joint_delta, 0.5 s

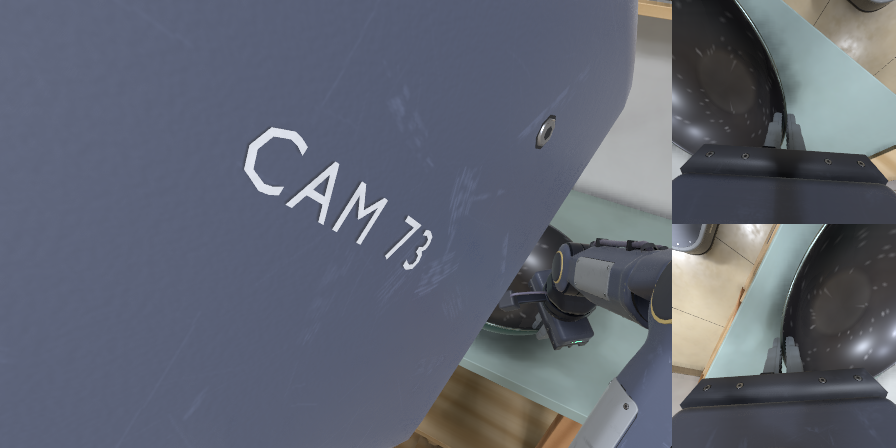R joints -17 36 -14 99 -19 32 71, 544 -167 84, 29 5 -96, 75 61 26, 6. L joints -16 47 -5 83 -15 40 50, 590 72 83, 24 -16 -96, -44 86 -25, 7. Torso joints 528. Base. Camera -37 -104 746, 64 38 -67, 51 -86 0

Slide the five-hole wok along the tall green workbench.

R290526419568495485740499 L624440550549503508316499 B500500500
